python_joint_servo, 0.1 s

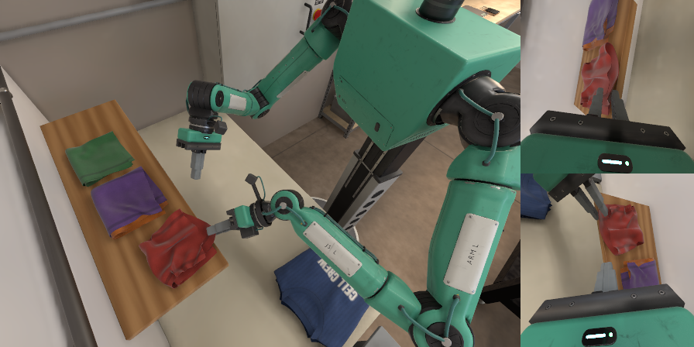R joints 35 14 -28 108 43 -89 -68, 622 -39 1221, 39 53 -75, 80 21 56, 0. L joints 41 39 -66 117 1 -62 -11, 623 109 1161, 85 -23 -48, -51 -14 -85, 16. Torso joints 907. Base. Camera 646 376 1776, -28 -52 -81, -91 41 5
right.servo_j([0.604, 0.236, -0.485, 1.887, 0.747, -1.559, -1.195])
right.gripper.move(0.000)
left.servo_j([0.715, 0.689, -1.148, 2.048, 0.011, -1.076, -0.190])
left.gripper.move(0.016)
torso.move(0.907)
base.move(0.000, 0.000, 0.000)

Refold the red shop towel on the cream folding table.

left.servo_j([0.710, 0.687, -1.150, 2.047, 0.004, -1.075, -0.188])
left.gripper.move(0.010)
